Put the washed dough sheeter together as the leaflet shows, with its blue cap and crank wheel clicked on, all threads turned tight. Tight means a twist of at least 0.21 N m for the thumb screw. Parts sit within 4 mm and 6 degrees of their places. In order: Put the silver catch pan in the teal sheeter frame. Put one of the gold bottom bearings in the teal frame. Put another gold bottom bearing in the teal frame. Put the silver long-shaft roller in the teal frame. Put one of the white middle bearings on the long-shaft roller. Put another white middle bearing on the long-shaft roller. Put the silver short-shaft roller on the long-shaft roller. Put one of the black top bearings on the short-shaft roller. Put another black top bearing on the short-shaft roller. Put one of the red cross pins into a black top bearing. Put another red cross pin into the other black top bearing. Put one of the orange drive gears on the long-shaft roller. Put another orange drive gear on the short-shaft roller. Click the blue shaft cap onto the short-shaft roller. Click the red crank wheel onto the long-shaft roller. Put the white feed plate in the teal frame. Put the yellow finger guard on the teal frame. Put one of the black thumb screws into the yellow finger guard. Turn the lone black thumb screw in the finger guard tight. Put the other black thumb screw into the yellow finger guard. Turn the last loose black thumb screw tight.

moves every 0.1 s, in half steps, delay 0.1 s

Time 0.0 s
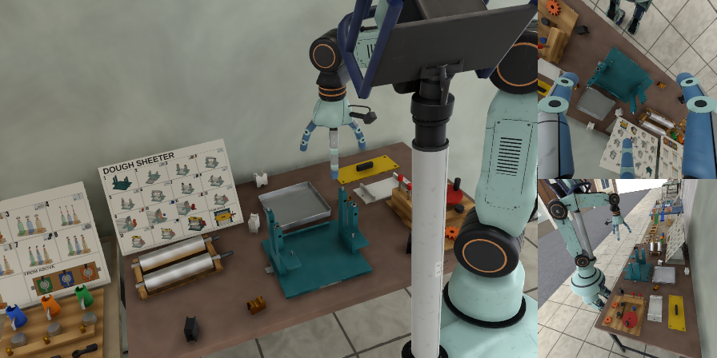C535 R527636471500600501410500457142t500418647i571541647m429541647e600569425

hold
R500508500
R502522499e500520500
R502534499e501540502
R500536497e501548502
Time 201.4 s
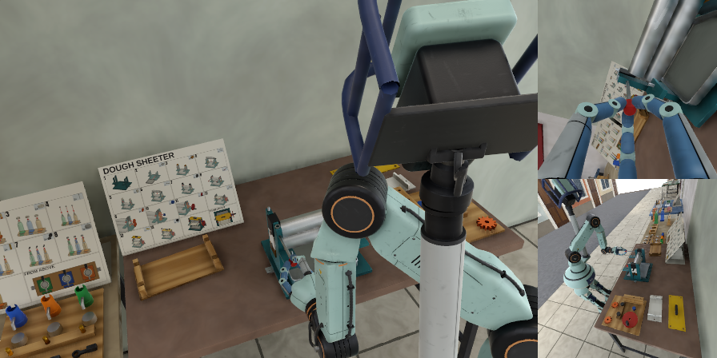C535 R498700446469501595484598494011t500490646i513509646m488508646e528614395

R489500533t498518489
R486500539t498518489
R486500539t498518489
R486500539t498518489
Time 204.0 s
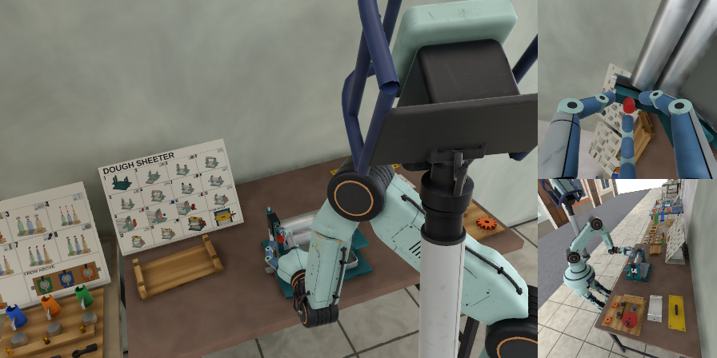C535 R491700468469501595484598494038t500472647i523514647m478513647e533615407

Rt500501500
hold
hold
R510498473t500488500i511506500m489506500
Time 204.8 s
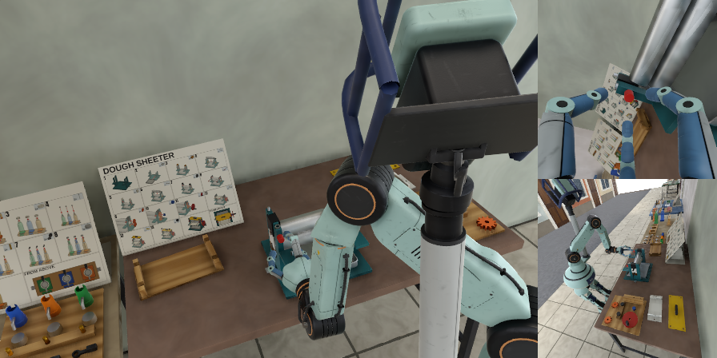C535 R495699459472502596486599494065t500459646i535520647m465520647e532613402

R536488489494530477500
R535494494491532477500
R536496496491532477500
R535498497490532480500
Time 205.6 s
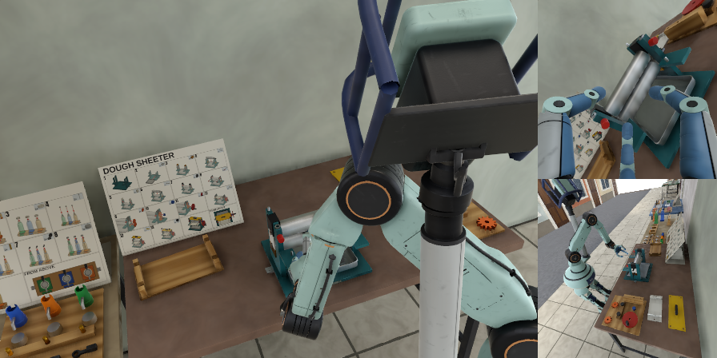C535 R512696455518516597513597482070t500457646i537521647m463521647e534606395

R537502500483530483500
R537502500481530484500
R538502502480530485500
R540502504479530488500
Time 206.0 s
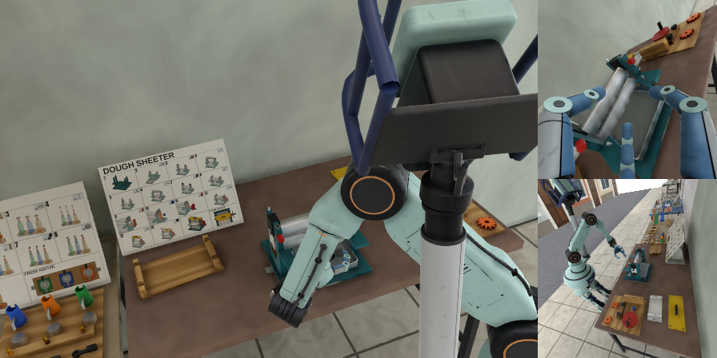C535 R520697454539523589519593467070t500457646i537521647m463521647e536605396

R541504502477530489500
R541504502476528490500
R541504502475528493500
R542504504475530496500
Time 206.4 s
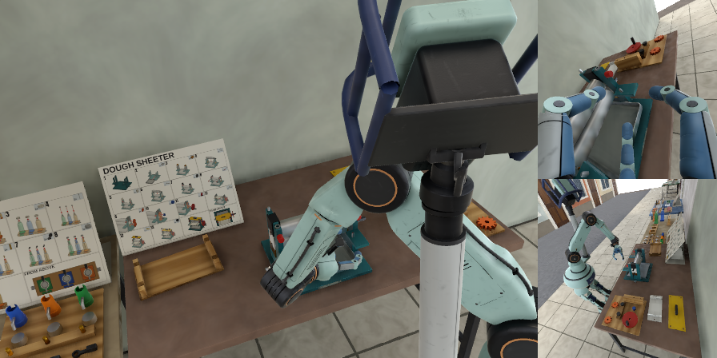C535 R531698455562534571517582446070t500457646i537521647m463521647e539604400

R545504505473528497500
R545504505473528500500
R547504503474528504500
R546506506473526507500
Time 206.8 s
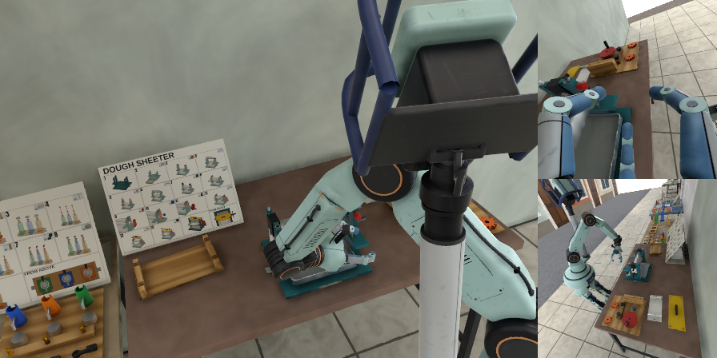C535 R541699455576545548505569428070t500457646i537521647m463521647e544603405

R549506507473526507500
R551506505475526510500
R552506504475526513500
R553506506476524517500
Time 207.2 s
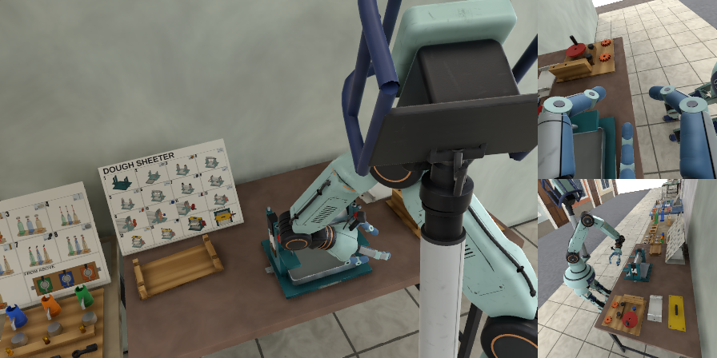C535 R552701455579557523486553417070t500457646i537521647m463521647e551601411

R556508506478524521500
R558506505479522522500
R561508506481522526500
R561508506485522528500
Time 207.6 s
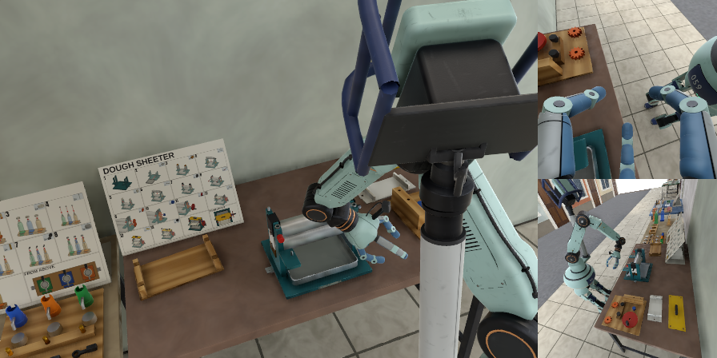C535 R564703456572570498464534413070t500457646i537521647m463521647e562597414

R563508506489520530500
R565510505493518532500
R568510505497518534500
R570510504502518533500
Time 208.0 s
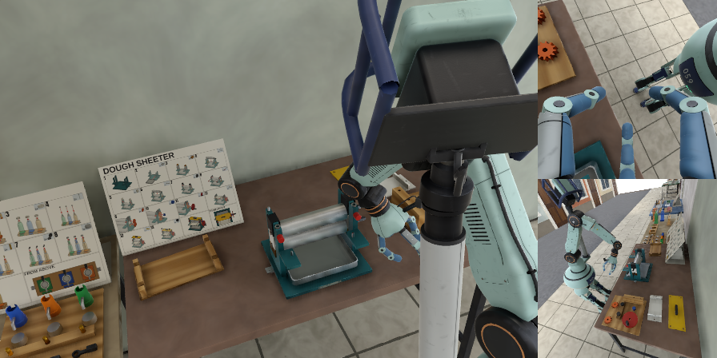C535 R578706457553583482445516418070t500457646i537521647m463521647e575592415

R572510505506516533500
R572510505512514531500
R572512505517514530500
R574514504523514528500
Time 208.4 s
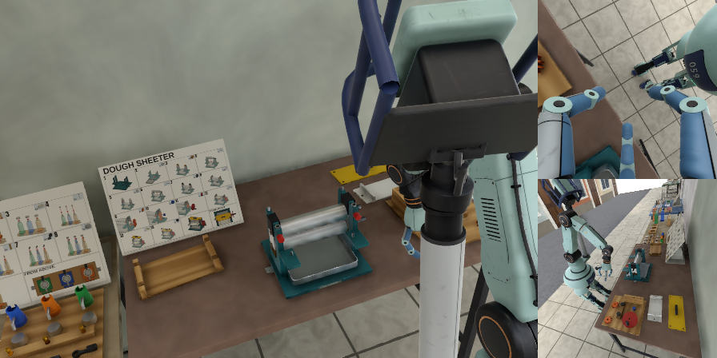C535 R593708458528594480433504426070t500457646i537521647m463521647e587587410

R574514504526514526500
R574514504530514521500
R568512503530512515500
R543506501519506506500
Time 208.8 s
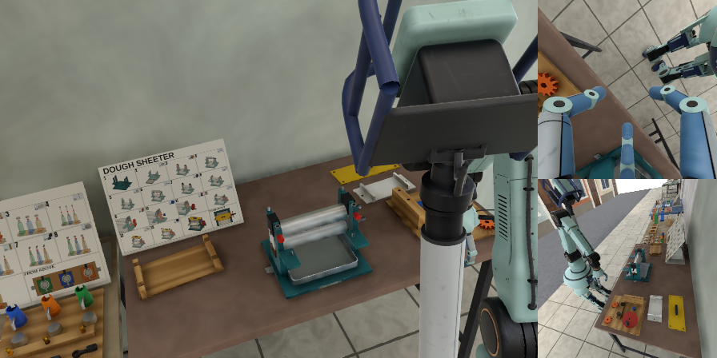C535 R607711459508599493426502433070t500457646i537521647m463521647e595584405

R514502500507502500500
hold
hold
hold
